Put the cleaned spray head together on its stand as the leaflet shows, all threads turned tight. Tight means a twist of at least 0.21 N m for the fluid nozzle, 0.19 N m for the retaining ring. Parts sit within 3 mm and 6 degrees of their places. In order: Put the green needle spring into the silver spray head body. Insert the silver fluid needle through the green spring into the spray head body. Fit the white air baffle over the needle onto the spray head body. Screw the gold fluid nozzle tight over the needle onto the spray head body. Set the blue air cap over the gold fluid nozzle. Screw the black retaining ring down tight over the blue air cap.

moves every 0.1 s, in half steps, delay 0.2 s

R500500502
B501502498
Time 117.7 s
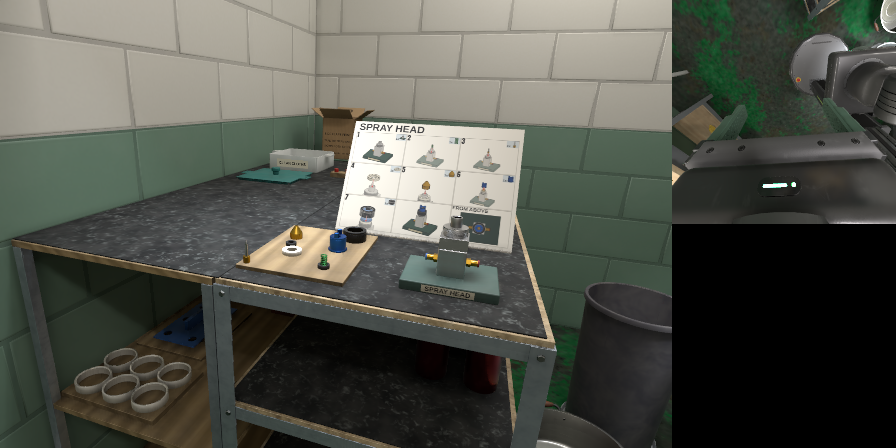C517 R589513285500600500567500574110e662437339

B502508493
B504517486
B506526479
B508535472
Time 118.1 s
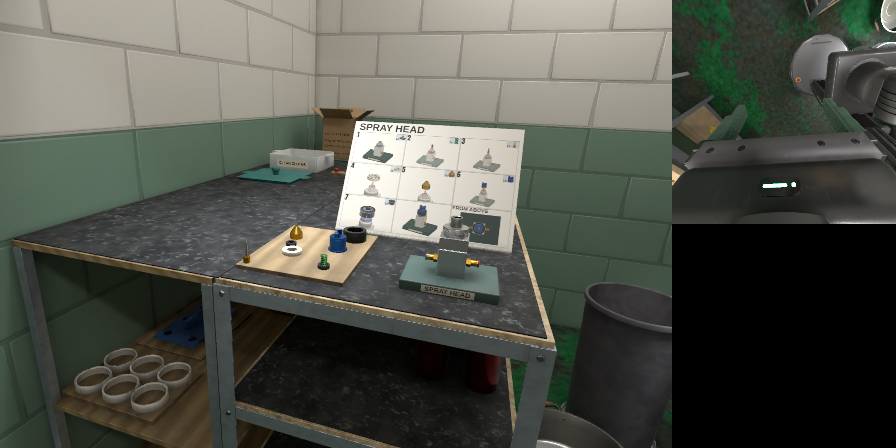C517 R585513285500600500569500573110e660437338

B510542466
B512548460
B514553455
B516558451
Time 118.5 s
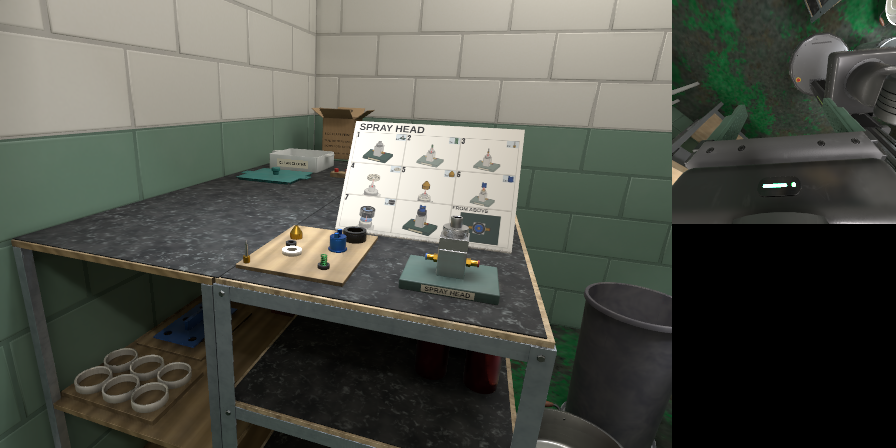C517 R568513283500600500575500566110e646437329

B518563448
B518566445
B519567443
B519568442
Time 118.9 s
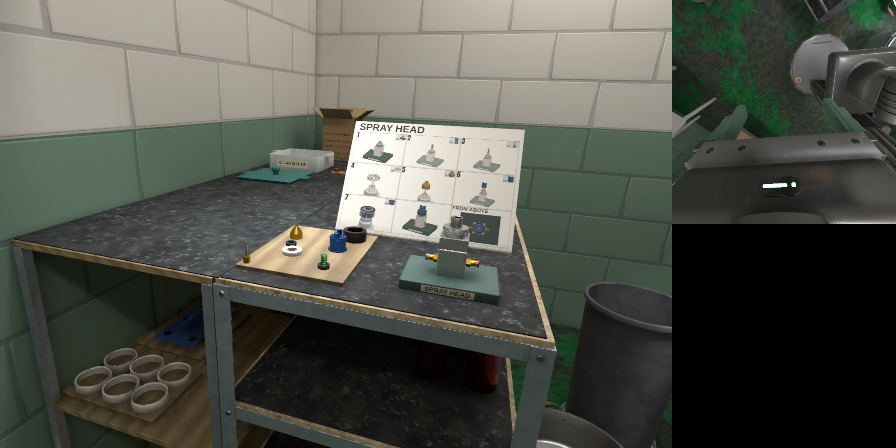C517 R539513285500600500584500554110e624437318

B519568443
B518567444
B518565446
B517561448
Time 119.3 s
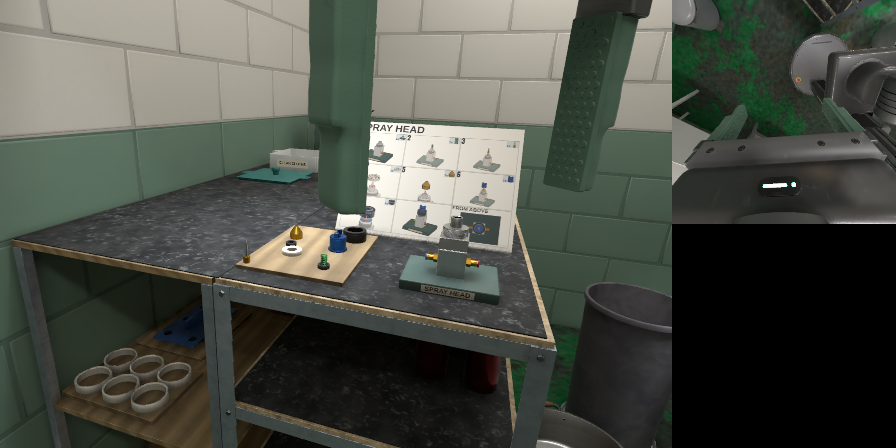C517 R508513292500600500592500538110e598437309

B515556452
B513551457
R504498502 B512545462
B510538468
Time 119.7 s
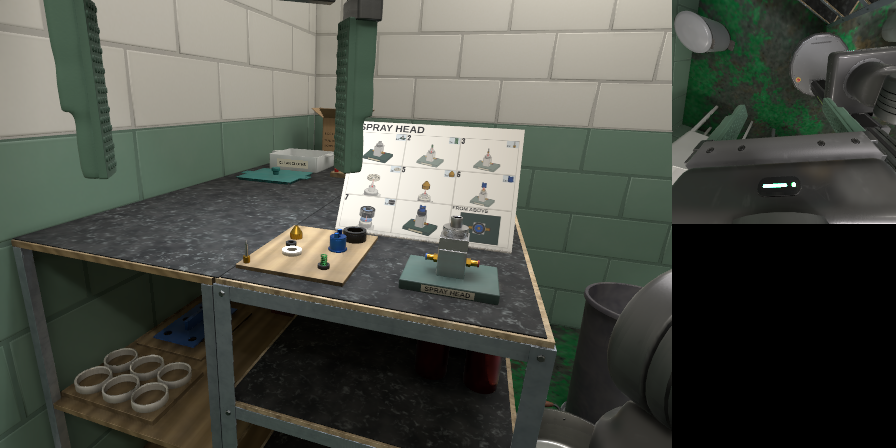C517 R482513303500600500597500523110e575437306

B507531475
B505523481
B503514488
hold
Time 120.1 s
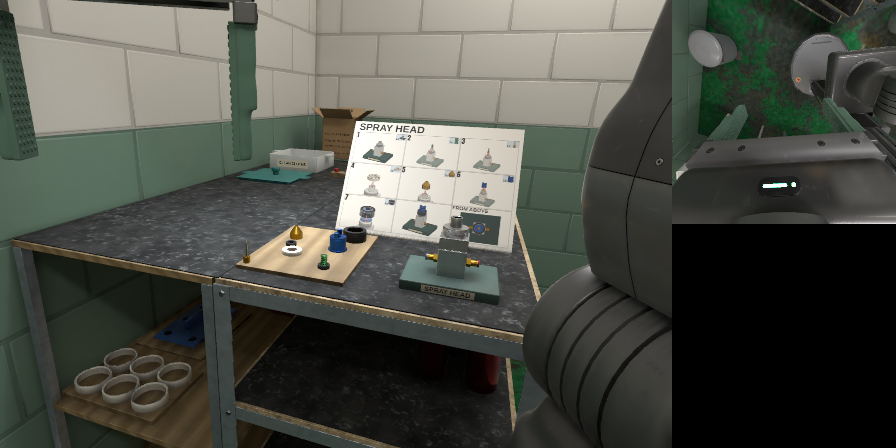C517 R471513309500600500599500517110e562437306

hold
hold
hold
hold
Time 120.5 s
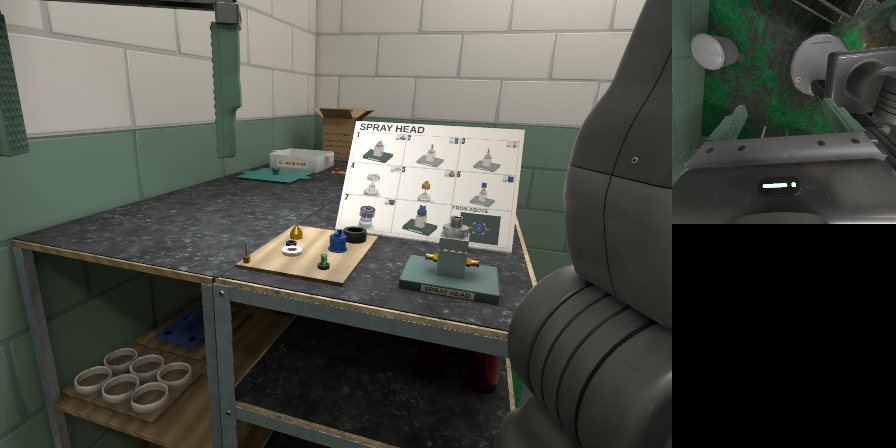C517 R470513310500600500599500516110e561437306

hold
hold
R506506522500500500460
R512514547500500500460
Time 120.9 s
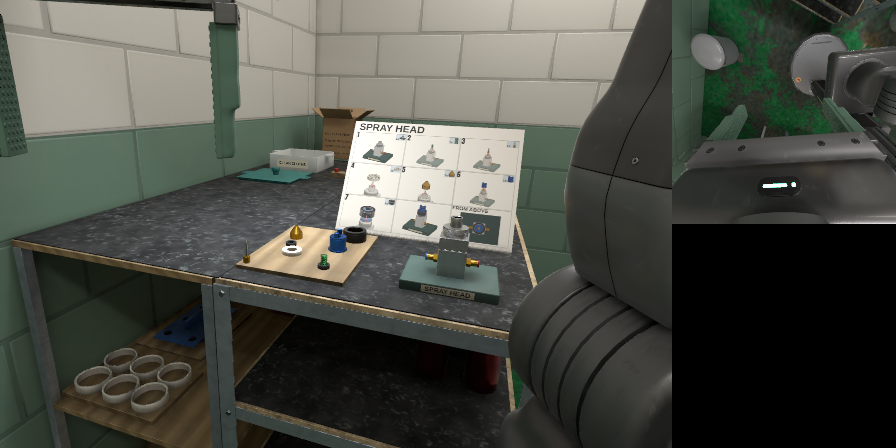C517 R470513310500600500599500516110e560437306

R519524575500498500460
R522530592
R526536606
R528538614502498500460
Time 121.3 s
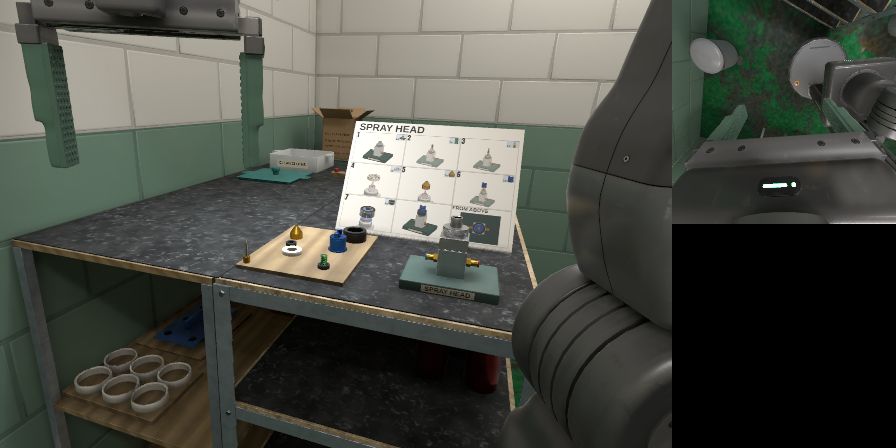C517 R473517324500600499599500517091e561437304

R528538616502498500462
R526540616502498500500
R527540618502498500500
R529540618502498500500
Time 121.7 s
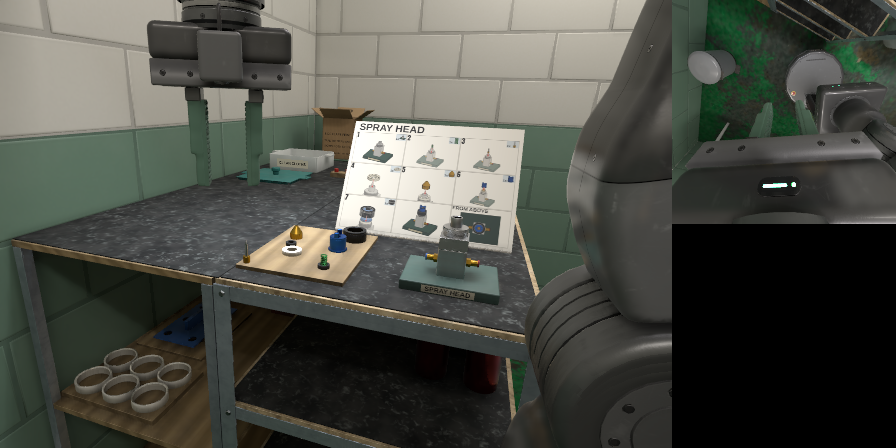C517 R480527351500600499598500518032e554437304

R529538618502498500500
R528538616502496500500
R526538616
R526540616
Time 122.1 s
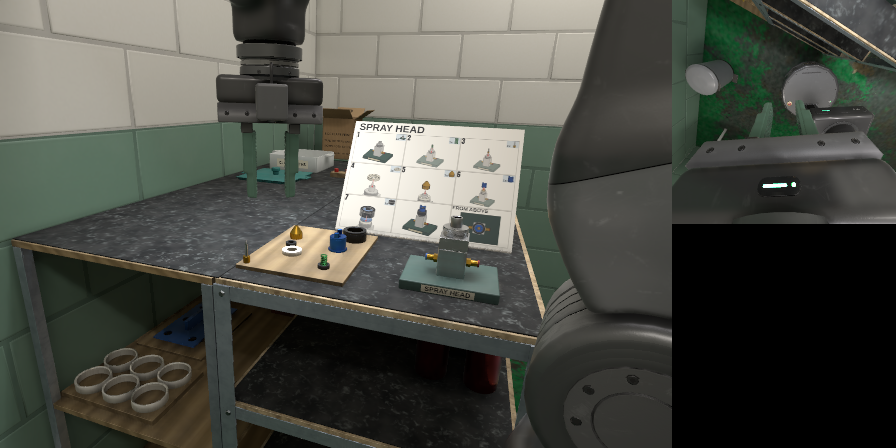C517 R485534372500600499598500520032e543437311

R527540618502498500500
R529538618
R528538616502498500500
R528538614
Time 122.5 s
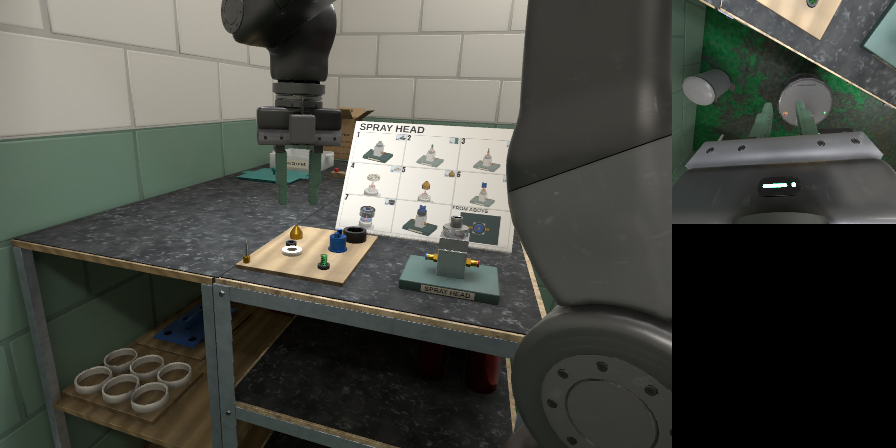C517 R491542397500600499598500521032e532441327

R526538612502498500500
R526538608502496500500
R522538588
R516536565
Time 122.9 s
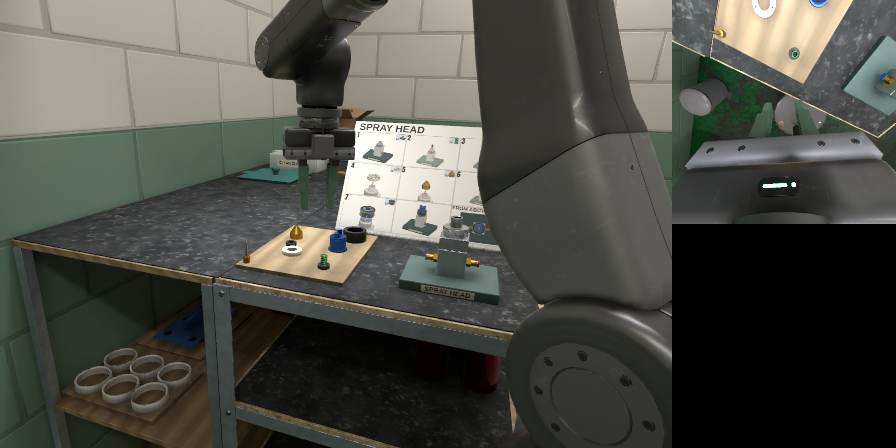C517 R497551421500600499597500523032e526448345

R509534537
R503532516
R502520502500500500500
hold
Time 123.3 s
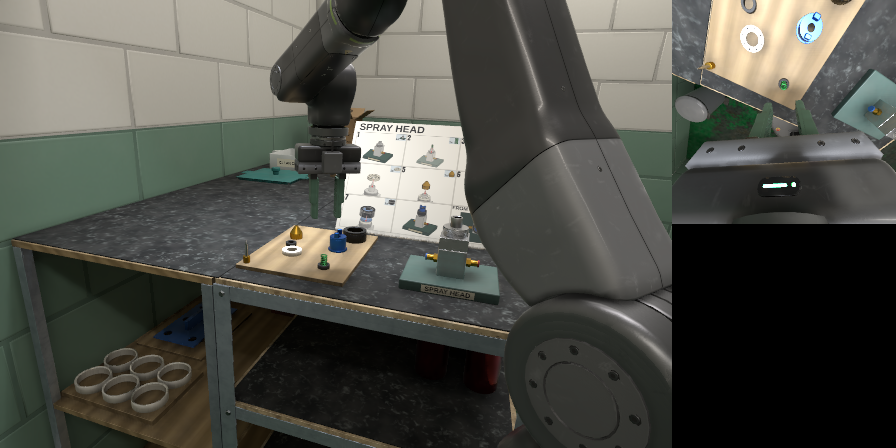C517 R499558431500600500597500524032e523453355

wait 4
R502498498
hold
hold
R502514498
R502532500
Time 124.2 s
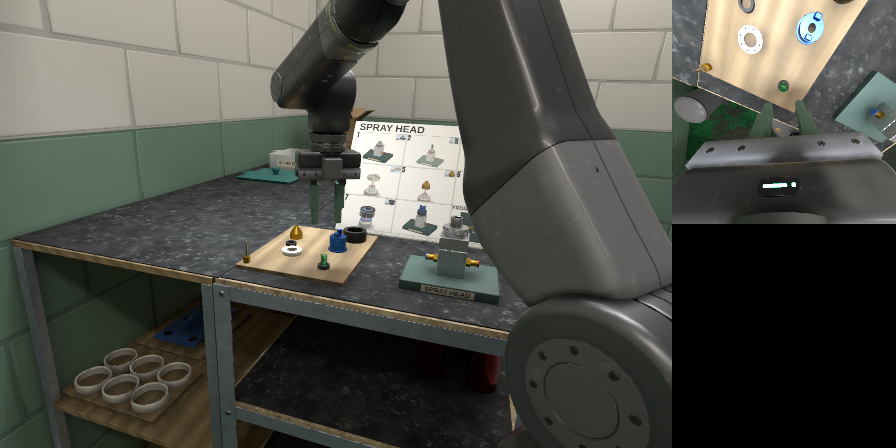C517 R499560431500600500597500524032e523453355

R500546502
R500550504
R500550500
R502546498
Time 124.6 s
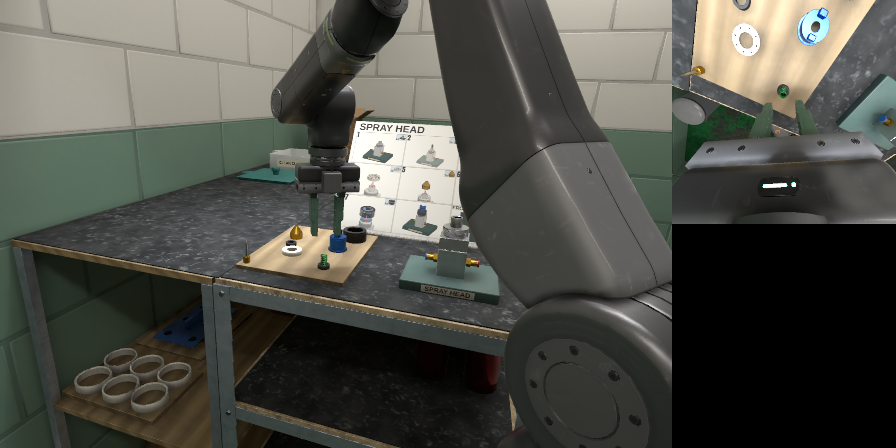C517 R499568431500600500597500524032e521456359

R502538498
R502528500
R502516498
hold
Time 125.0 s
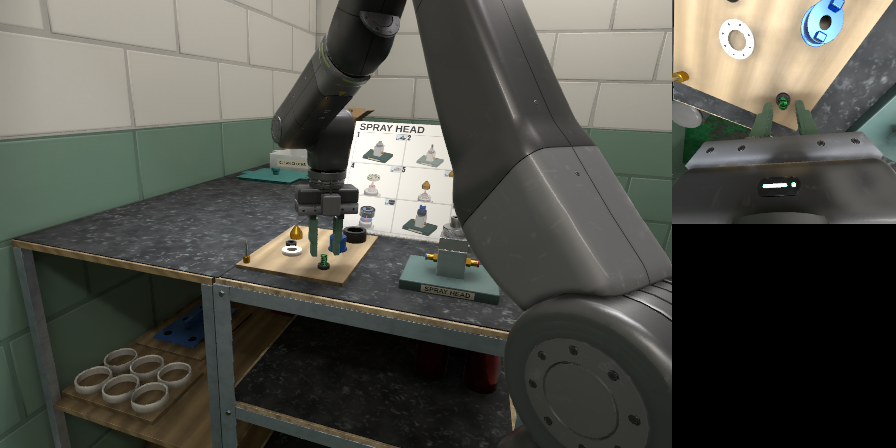C517 R499577432500600500597500524032e519460363

hold
R500498498500500500477
hold
hold
hold
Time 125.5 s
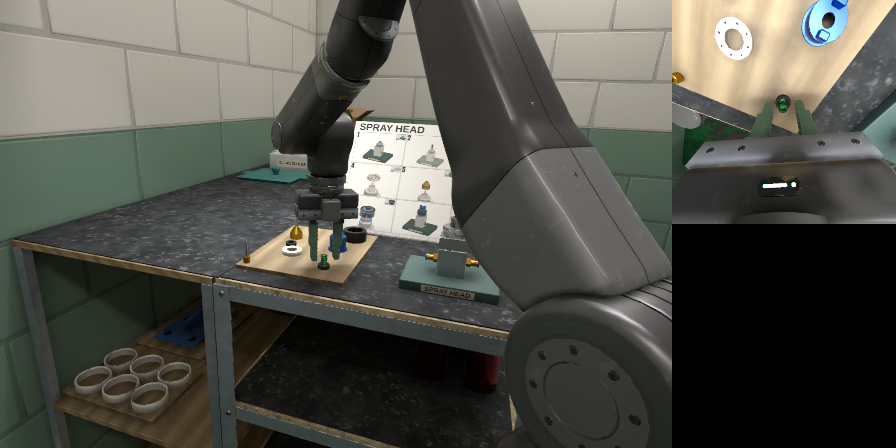C517 R499578431500600500597500524032e519460363

hold
hold
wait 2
R502498498502500500496
hold
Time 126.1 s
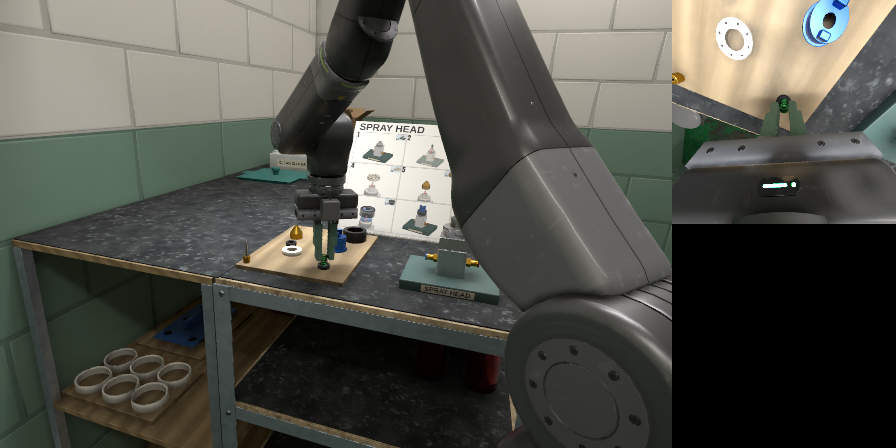C517 R499578431500600500597500524013e519460363

R502498498500500500496
R502498500
hold
hold
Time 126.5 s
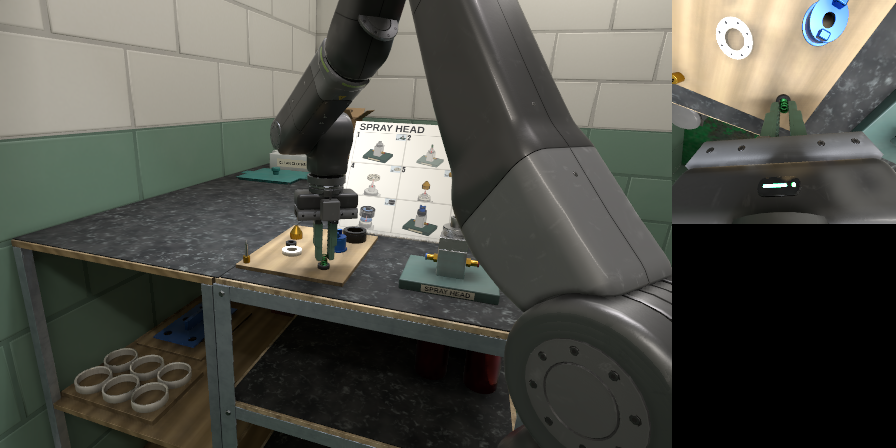C517 R499578431500600500597500524012e519460363

R502476498
R504452498
R510424497
R522408496
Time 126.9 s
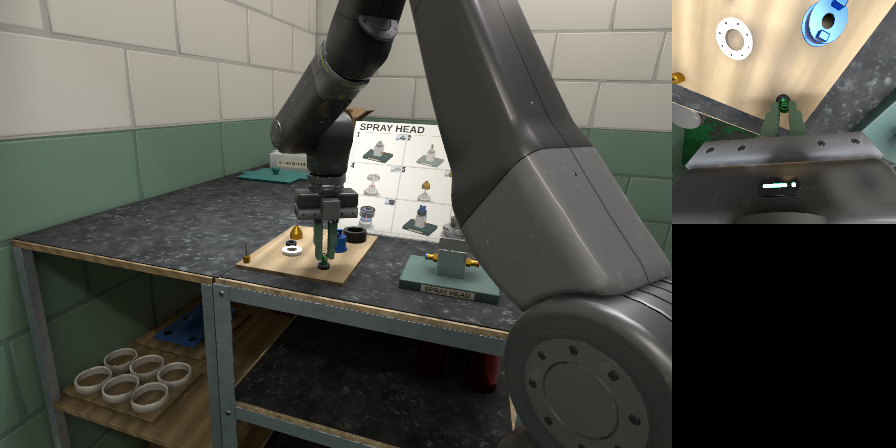C517 R499575432500600500597500524012e520458361

R548406494
R575416489
R595430487
R605440485
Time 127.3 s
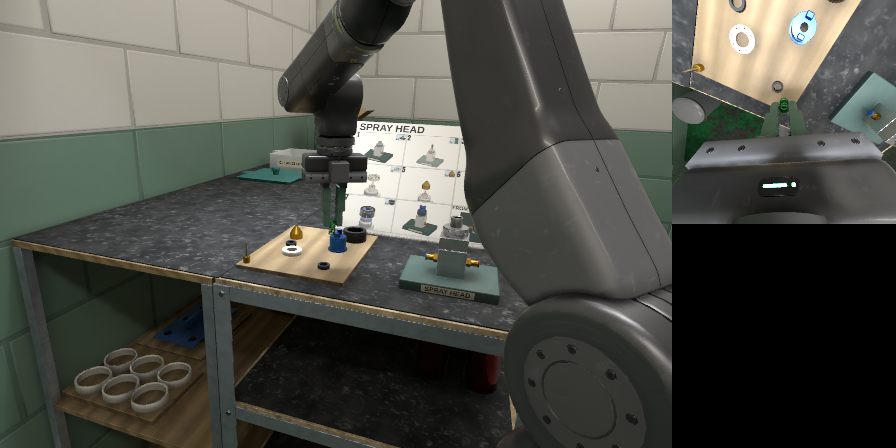C517 R506556431500600500597500524012e529450352

R607446486
R607450484
R597460487
R589470488
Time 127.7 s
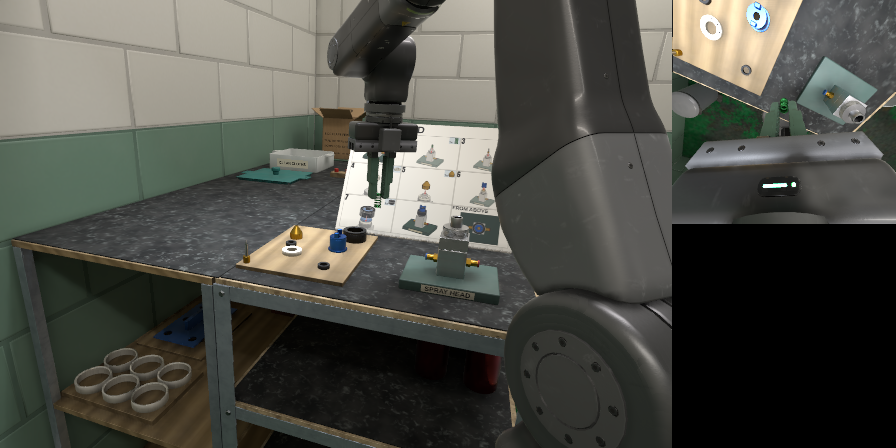C517 R528544428499600500597501524012e540445344

R581482489
R575490487
R567500490
R557506491
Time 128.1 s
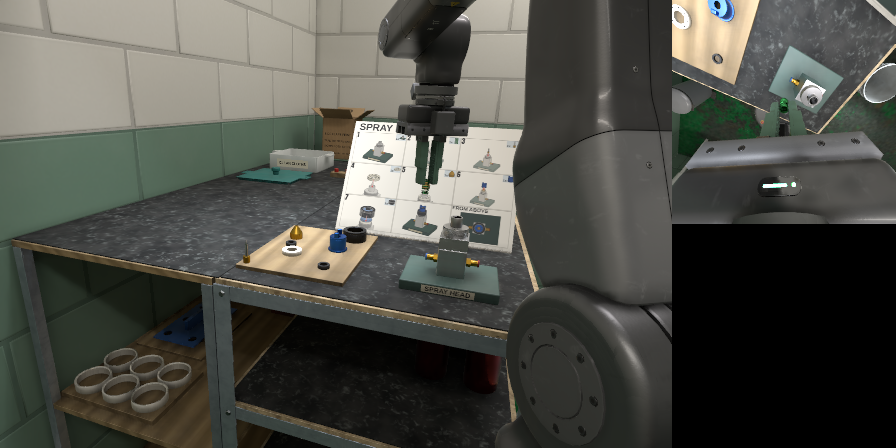C517 R547538425499600500597500524012e546443340

R540512494
R522516496
R508520497
R502520498
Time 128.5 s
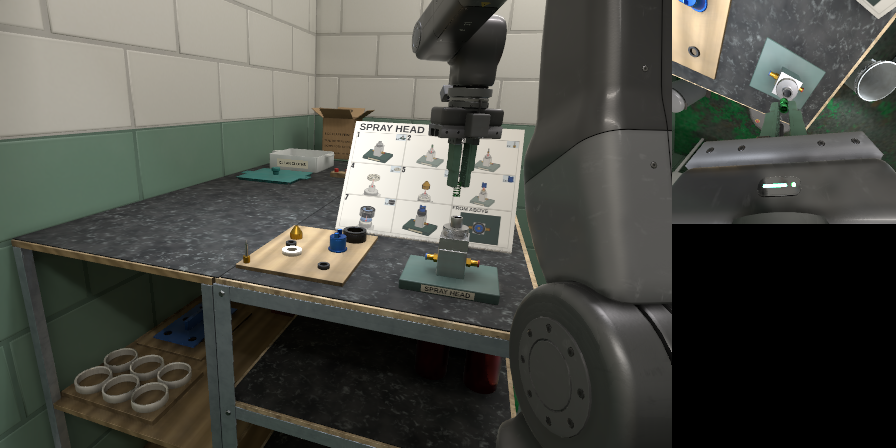C517 R557540424500600500597500524012e549443340

R500512498
R500504498
hold
hold
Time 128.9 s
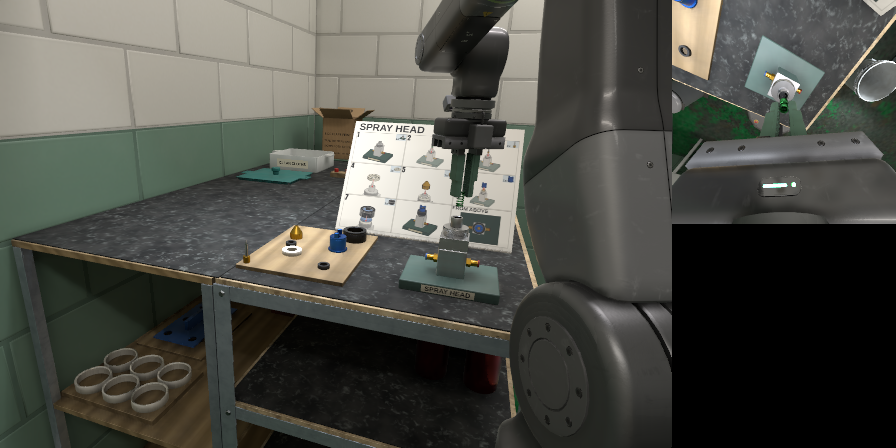C517 R558544424500600500597500524012e549443342

hold
R500500498
R500504496
R500508496
R500510498
R500510498
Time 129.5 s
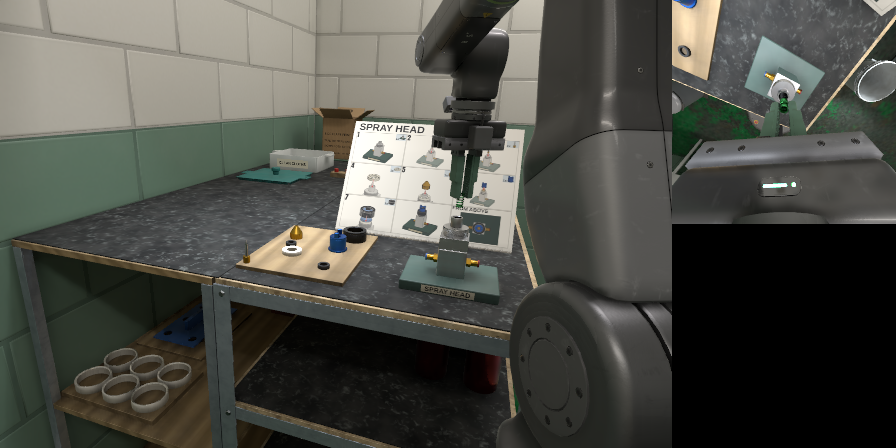C517 R558544424500600500597500524012e549443342

R500510498
R500508498
R500508498
R500510498
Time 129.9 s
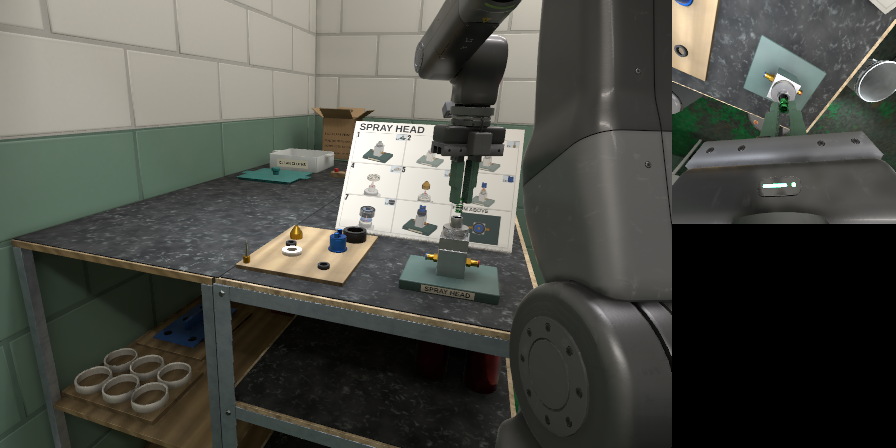C517 R558547424500600500597500524012e548444343

R500510498
R500510498
R500510498
R500510498
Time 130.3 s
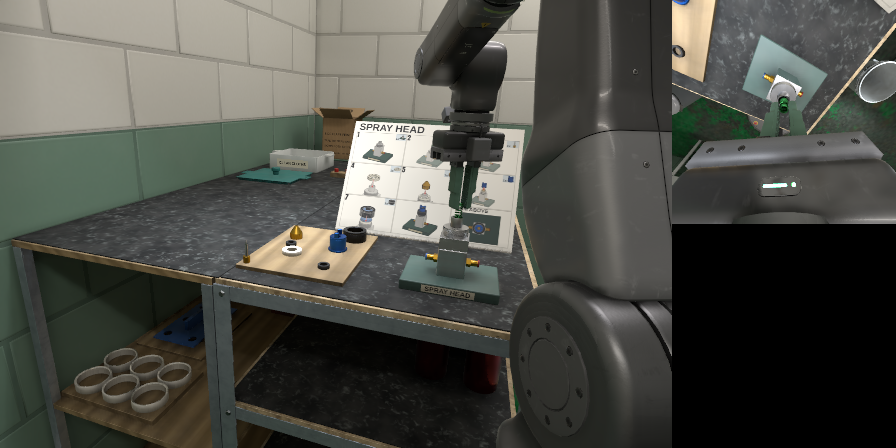C517 R558549424500600500597500524012e548444344

R500510498
R500510498
R500508498
hold
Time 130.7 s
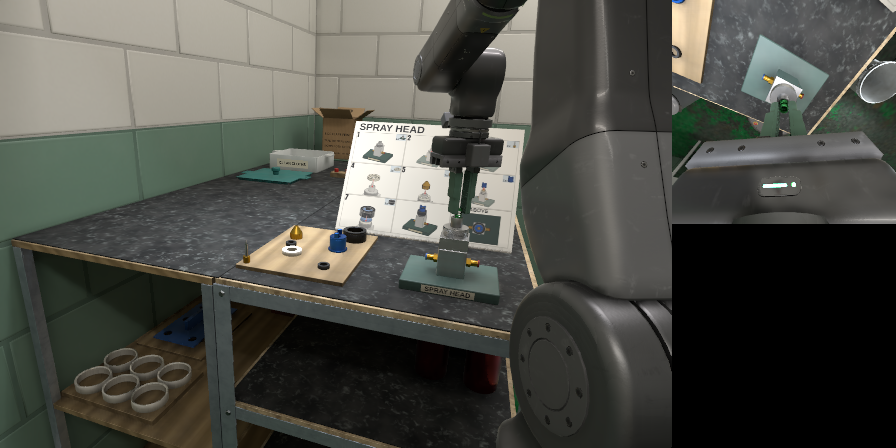C517 R558552424500600500597500524012e548445346

R500500498
hold
hold
R500498498500500500512
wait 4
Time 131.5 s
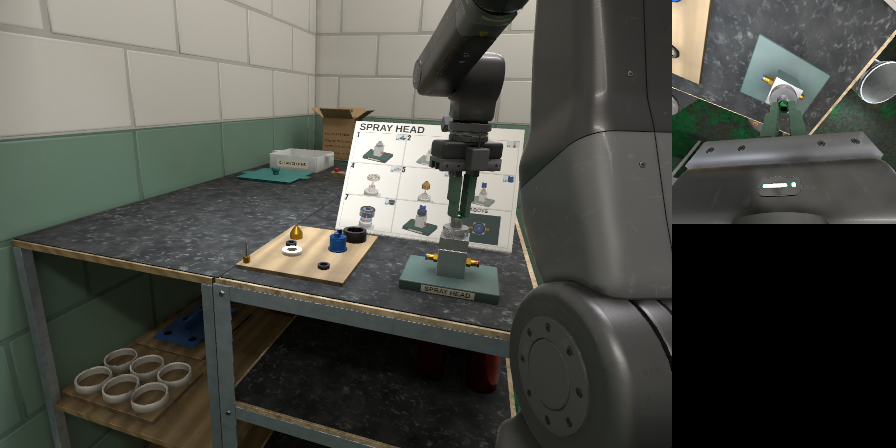C517 R558553424500600500597500524016e548445346

hold
hold
hold
R490480499
R474466500
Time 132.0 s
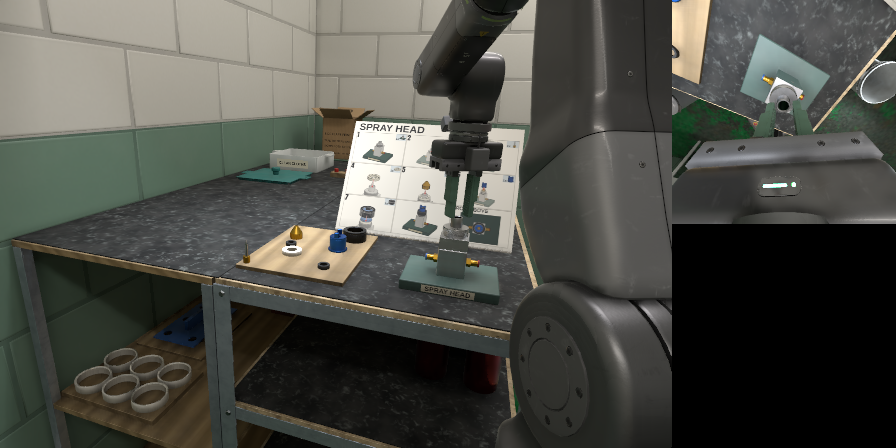C517 R558553424500600500597500524024e548445346

R442472503
R412490508500498500500
R390504510
R382510511500498500500
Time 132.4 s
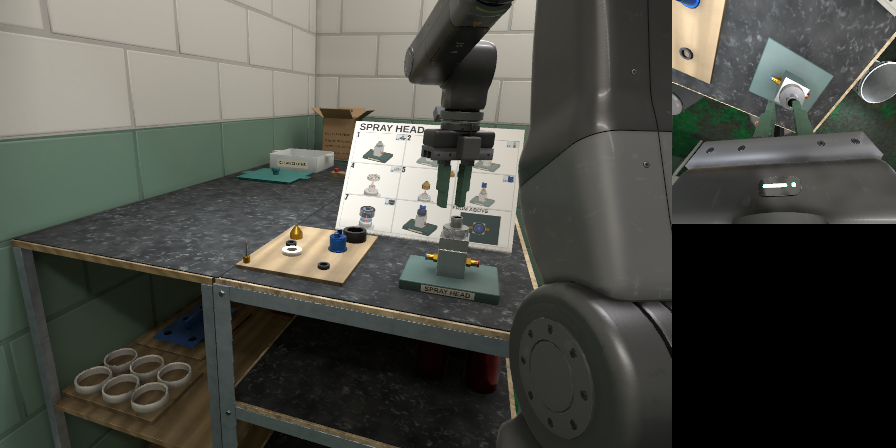C517 R549548425500600500597500524024e544444344

R378516511
R380522511500498502500
R381524513
R383522513500498502500
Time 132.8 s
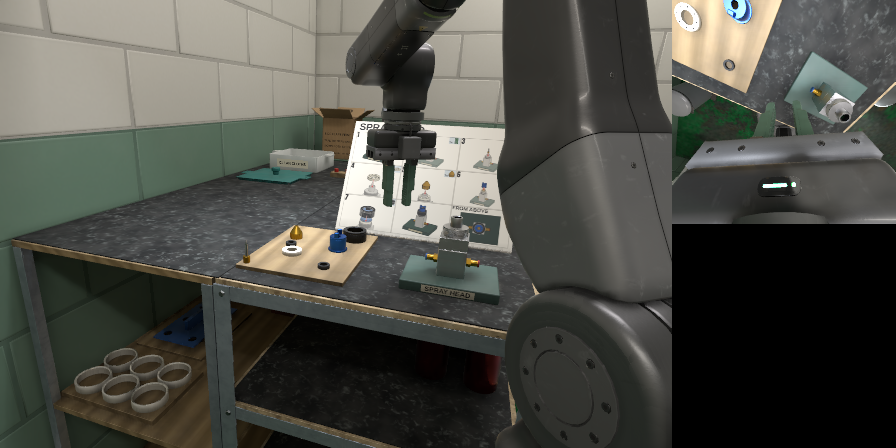C517 R524551428501600500597499525024e534447348

R382522511
R382522511500498500500
R382524511
R383524513502498502500
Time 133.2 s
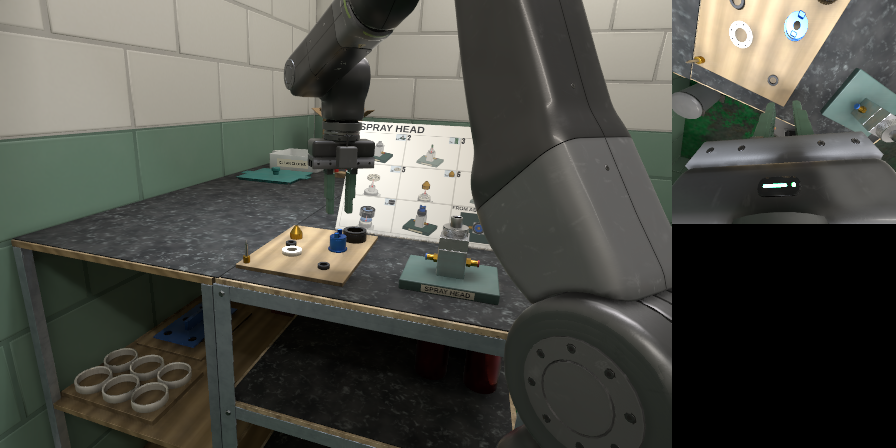C517 R495556431501600499596499527024e522453355

R386522510502496502500
R392522510
R410524508500498502500
R434526506
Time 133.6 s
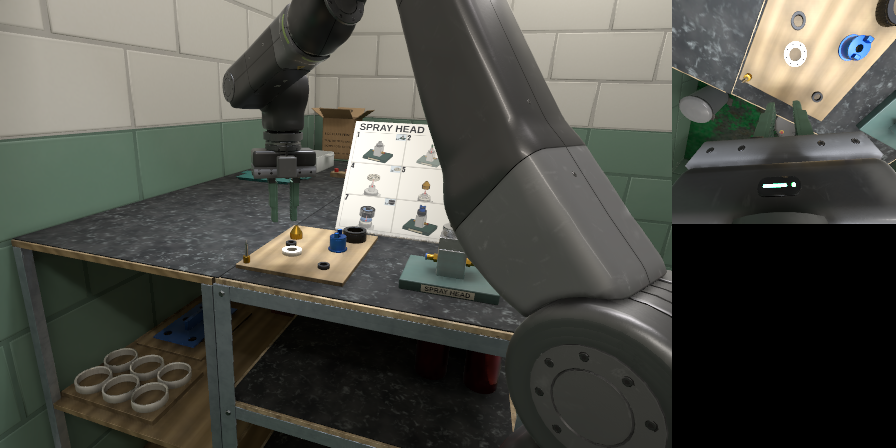C517 R473561434501600500596499529024e508462360

R464528503
R486530501
R498518500
R502506498
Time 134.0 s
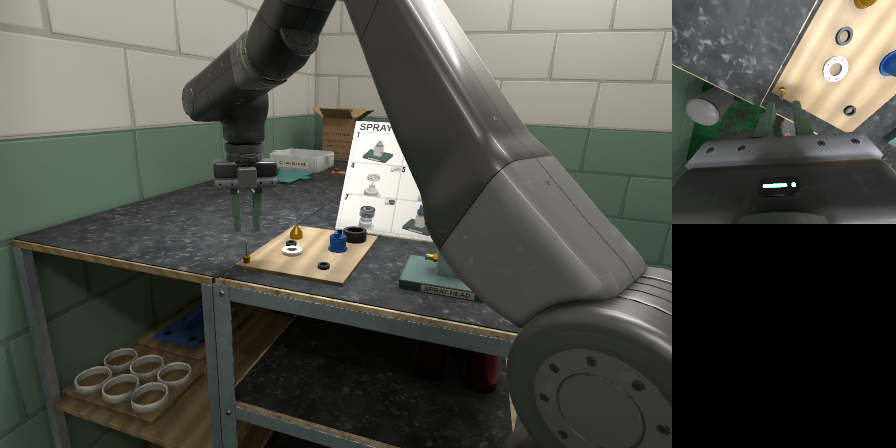C517 R460567435500600500596500529024e501468363

hold
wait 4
R504496500
hold
hold
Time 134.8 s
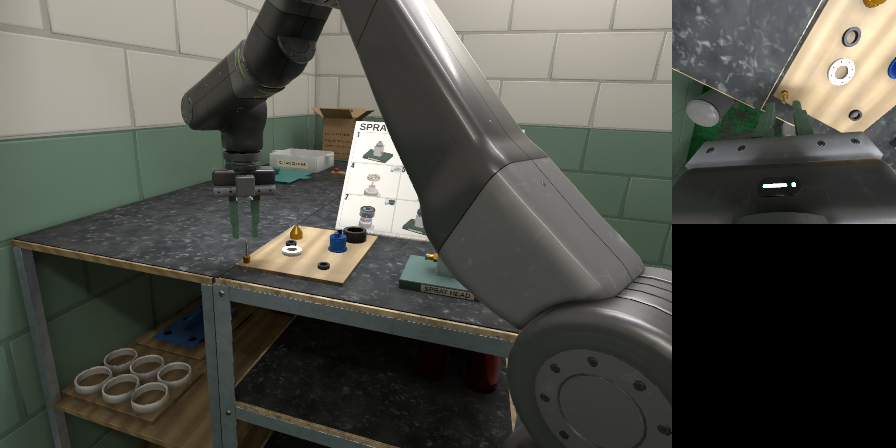C517 R460569435500600500596500529024e501469363

hold
R502514500
R502528500
R502530498
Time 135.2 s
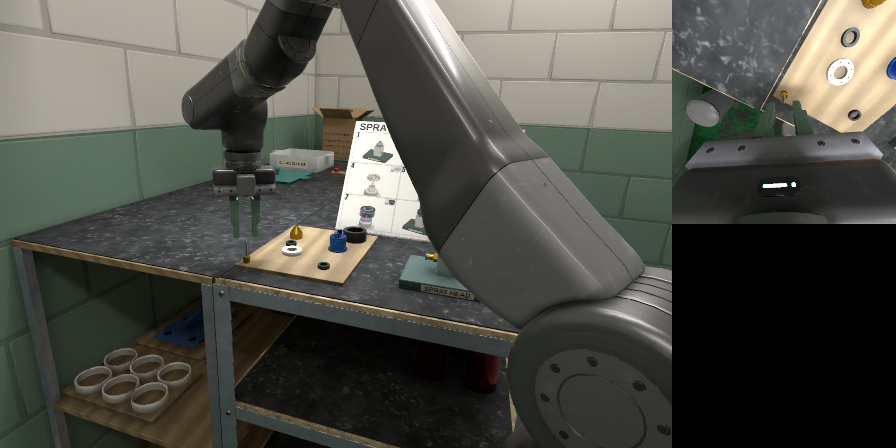C517 R460570435500600500596500529024e501469363

R504522498
R504512498
hold
R502498498
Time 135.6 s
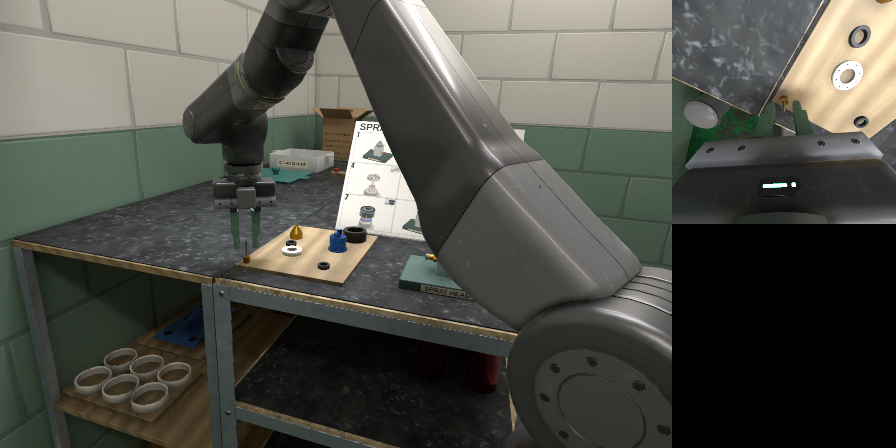C517 R461575435500600500596500529024e500471365

R502498498500500500497
hold
hold
R502498498500500500497
hold
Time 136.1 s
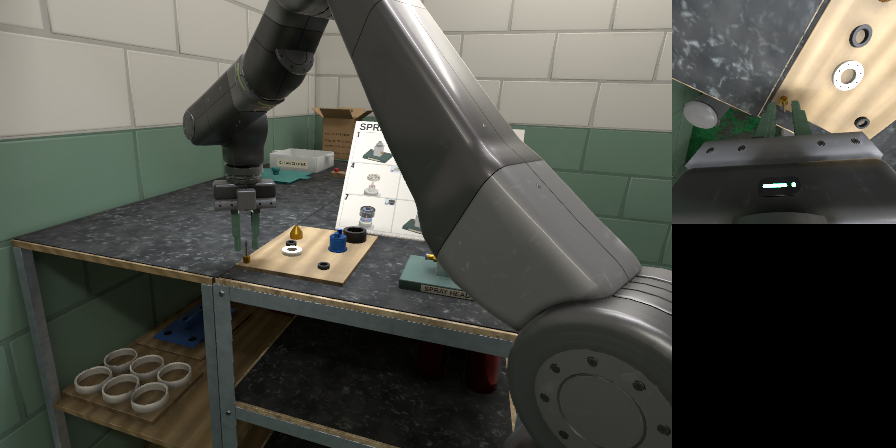C517 R461575435500600500596500529018e500471365

R502498500500500500497
hold
R502498498500500500497
hold
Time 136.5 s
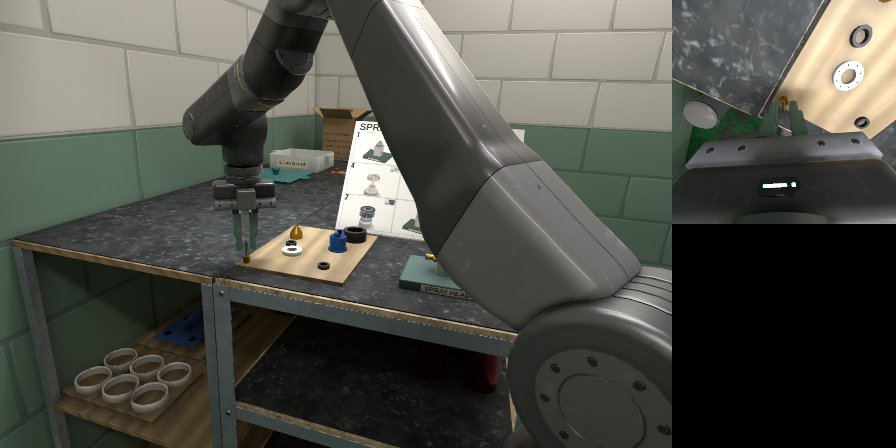C517 R460575436500600500596500529015e500471365

R502498498500500500497
hold
R504498500500500502497
hold
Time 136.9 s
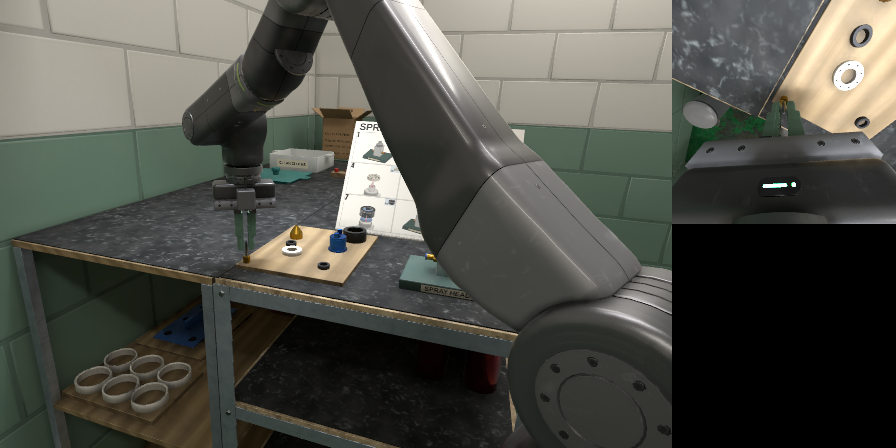C517 R460575435500600500596500529005e500471365

hold
R502498498
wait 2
R502476498
R504452498
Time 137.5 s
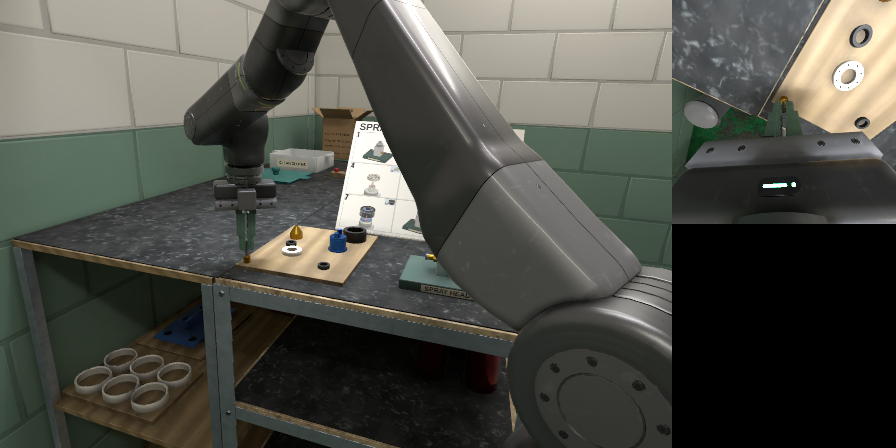C517 R461575435500600500596500529005e500471365

R510428497
R522416496
R554416493
R583430491
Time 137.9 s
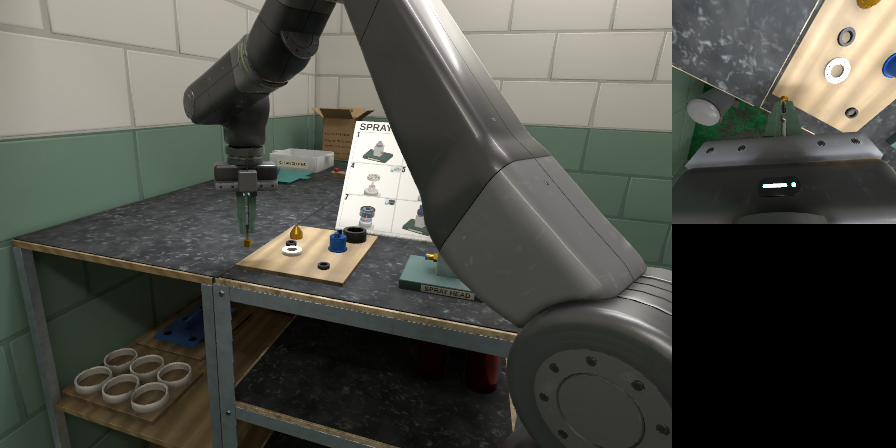C517 R464560435499600500596501529005e504466361

R605450489
R613466488500500498500
R615472486
R615472486
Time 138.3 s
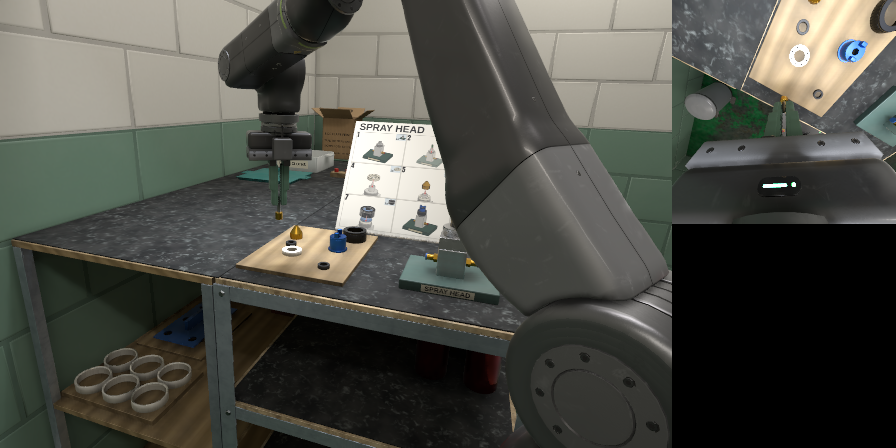C517 R483551433499600500596501529005e517455355

R615472486
R615474486
R615474486
R615472486
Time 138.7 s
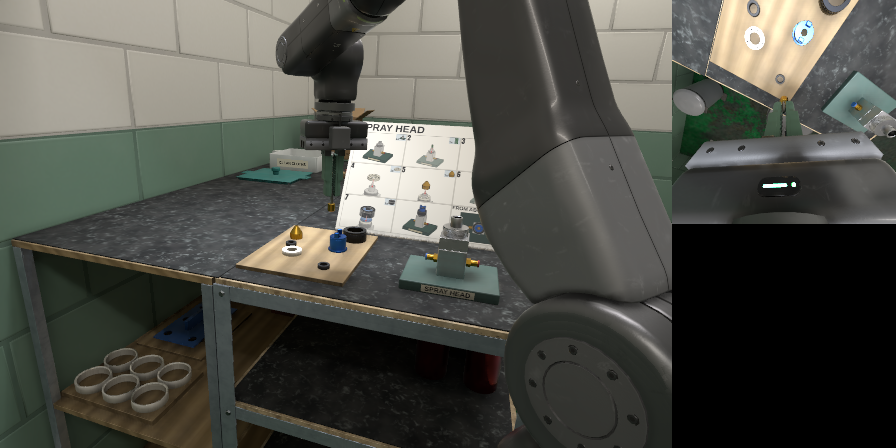C517 R507545430500600500596500529005e530448349

R613472486
R611476486
R599480487
R587486488
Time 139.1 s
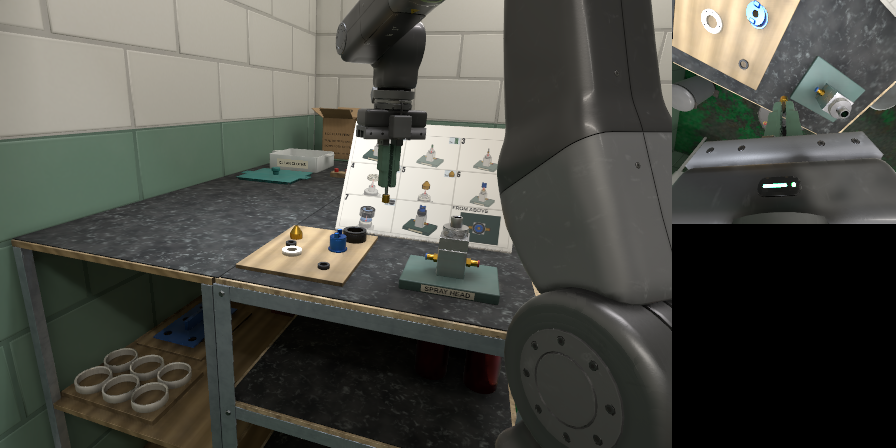C517 R531540427500600500596500529005e540444343

R578492491
R574496491
R565502490
R553506491
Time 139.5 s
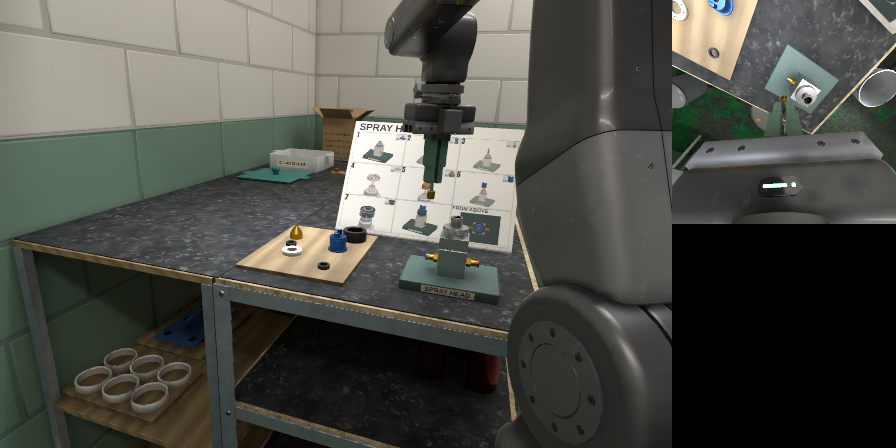C517 R549538425500600500596500529005e546443340

R536512495
R520516496
R508520497
R502520498
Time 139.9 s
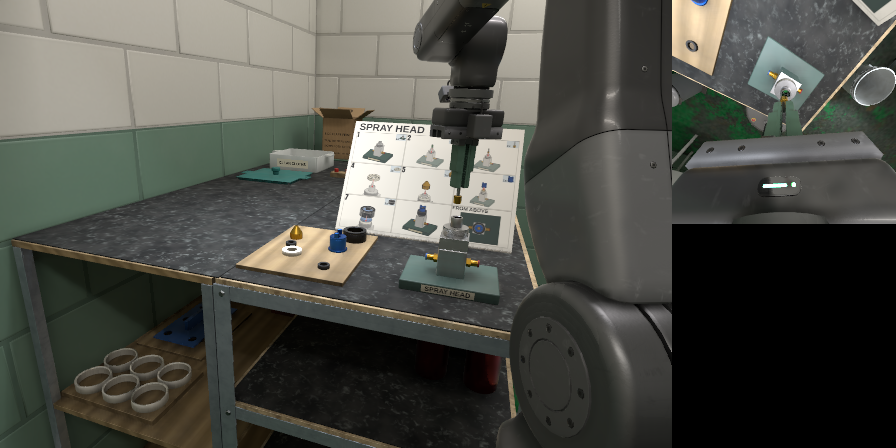C517 R557541424500600500596500529005e549443341

R500512498
hold
hold
hold
